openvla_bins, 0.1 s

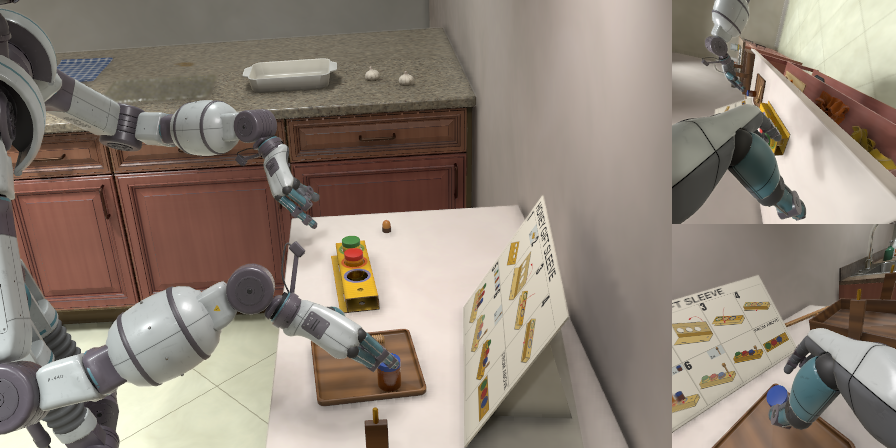R 71 224 1441, 64 42 65, 55 35 -76, 39, tips 21 17 153, 22 99 155, 9 54 92. L -59 -37 2012, 71 60 36, 2 -53 85, 74, tips 21 6 153, 22 -122 154, 9 -54 93. Camera 1815, -7 -89 -45

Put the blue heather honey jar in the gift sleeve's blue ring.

133 133 134 128 128 128 70 128 130 128 128 126 128 128 128 128 128 128 128 128 128 128 159 128 128 128 128 128 128 128 128 128
